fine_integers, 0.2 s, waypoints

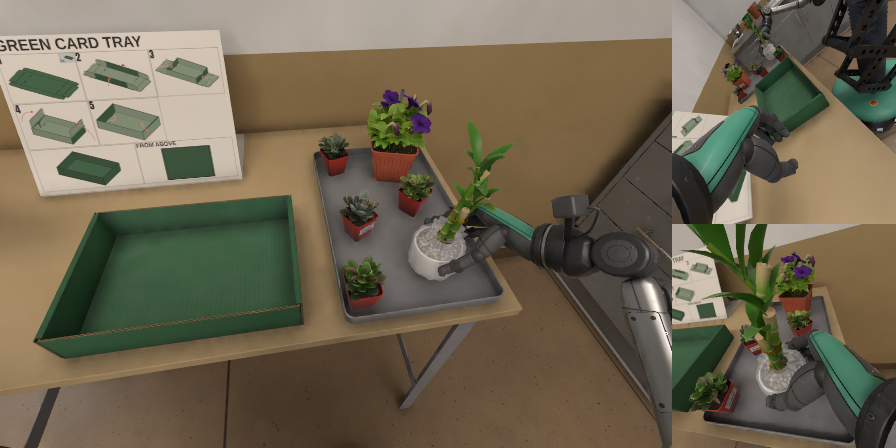R 426 -244 882, 13 74 -66, 98 -18 0, 79, tips 14 3 125, 22 99 126, 3 96 125, -13 94 122, -28 95 107. L 483 471 964, 0 -7 -100, 2 100 -7, 37, tips 15 -21 124, 21 -73 126, 4 -73 125, -12 -73 121, -27 -75 109. Base. Head -10 40. Camera 143 -15 1283, 66 -13 -74, -17 -99 2
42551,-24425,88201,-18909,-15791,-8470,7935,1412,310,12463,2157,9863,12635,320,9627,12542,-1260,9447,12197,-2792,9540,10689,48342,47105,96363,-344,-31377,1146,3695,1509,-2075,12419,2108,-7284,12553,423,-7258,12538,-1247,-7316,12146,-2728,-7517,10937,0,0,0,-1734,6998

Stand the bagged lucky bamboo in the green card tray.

42522,-24496,91384,-18907,-15804,-8472,6441,1626,3344,12232,2063,8613,12824,412,8725,12494,-1264,9496,12200,-2799,9528,10700,48327,47128,96368,-342,-31379,1149,3697,1518,-2074,12420,2104,-7230,12561,421,-7296,12533,-1224,-7304,12142,-2731,-7505,10910,0,-7,0,-1722,6998
